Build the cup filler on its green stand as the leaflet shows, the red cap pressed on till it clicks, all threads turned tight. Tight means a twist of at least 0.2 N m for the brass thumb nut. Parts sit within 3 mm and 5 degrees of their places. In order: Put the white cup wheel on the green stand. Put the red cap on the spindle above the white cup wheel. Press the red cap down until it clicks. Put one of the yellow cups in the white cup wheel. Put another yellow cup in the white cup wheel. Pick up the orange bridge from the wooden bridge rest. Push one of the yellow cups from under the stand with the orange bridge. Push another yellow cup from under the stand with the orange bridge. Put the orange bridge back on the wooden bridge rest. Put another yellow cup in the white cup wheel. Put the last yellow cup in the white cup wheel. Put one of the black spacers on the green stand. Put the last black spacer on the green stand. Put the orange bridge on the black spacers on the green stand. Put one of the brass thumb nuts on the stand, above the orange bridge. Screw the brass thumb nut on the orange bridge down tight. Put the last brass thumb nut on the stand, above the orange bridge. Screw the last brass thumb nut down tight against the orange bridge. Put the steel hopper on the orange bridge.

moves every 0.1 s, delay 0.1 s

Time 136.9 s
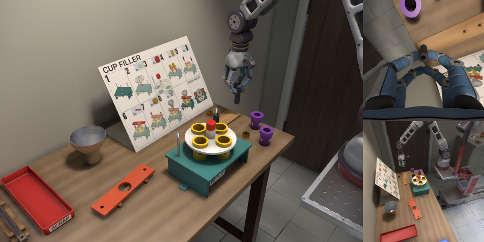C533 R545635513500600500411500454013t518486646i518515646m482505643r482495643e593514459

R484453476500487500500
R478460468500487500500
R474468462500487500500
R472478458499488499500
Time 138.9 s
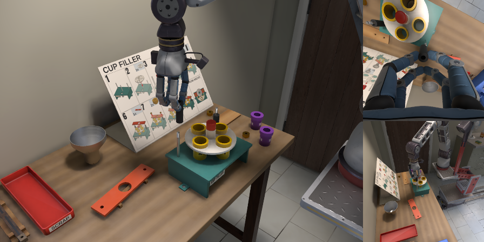C533 R491606427500600500469500405013t518486646i518515646m482505643r482495643e580510421

R499510499
hold
hold
hold
R500503501501500500500
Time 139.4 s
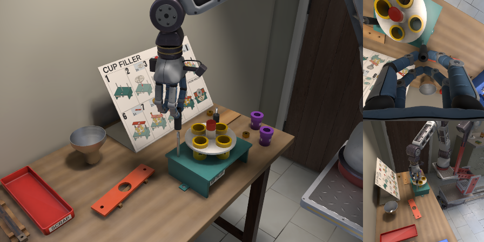C533 R490609427500600499470499405013t518486646i518515646m482505643r482495643e578511420

R500506501
R500507501
R500507500
R500509500500500499500
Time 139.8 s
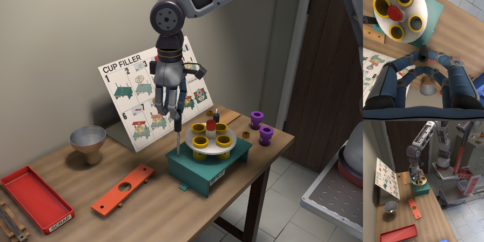C533 R490611427500600500470500405013t518486646i518515646m482505643r482495643e577512420

R500513500
R500519500
R501525500
R500528500
